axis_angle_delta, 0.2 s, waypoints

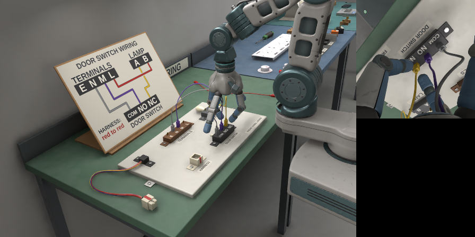R 432 84 71, 0 0 -100, 99 17 -1, 19, tips 0 -19 157, 120 0 142, 0 19 157, -122 0 140. Base. Camera -187 862 601, 65 -60 -47, -70 -71 -8

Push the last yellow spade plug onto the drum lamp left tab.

position: 0.0 0.0 0.0; gripper: 2.1; thumb: 0.0 0.0 0.0; index: 0.4 0.0 -0.4; middle: 0.0 0.2 0.0; ring: -0.3 0.0 -0.2
base: 0.0 0.0 0.0
